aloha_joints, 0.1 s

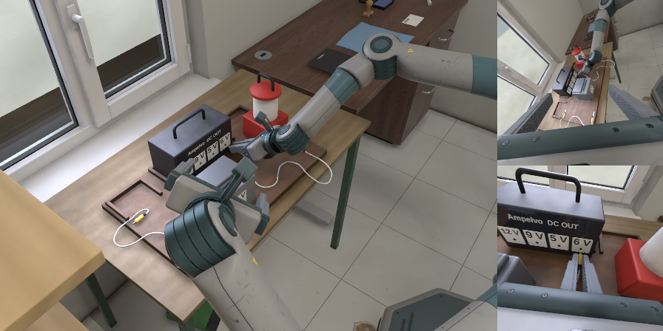R joints 88 14 -114 80 -148 70 106, 853 -106 823, 79 -23 -58, -27 -96 0, 11. L joints 71 57 -27 87 -66 90 -59, 638 349 1182, 31 -79 -53, -92 -12 -36, 128. Torso joints 627. Base. Camera 367 818 1741, 31 -65 -69, -91 -42 -2
[1.238, 1.002, -0.468, 1.525, -1.144, 1.574, -1.030, 1.00, 1.532, 0.251, -1.984, 1.404, -2.577, 1.224, 1.852, 0.08, 0.627, 0.000, 0.000, 0.000]

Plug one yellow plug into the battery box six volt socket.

[1.238, 1.002, -0.468, 1.525, -1.144, 1.574, -1.030, 1.00, 1.530, 0.249, -1.984, 1.395, -2.577, 1.219, 1.850, 0.00, 0.627, 0.000, 0.000, 0.000]
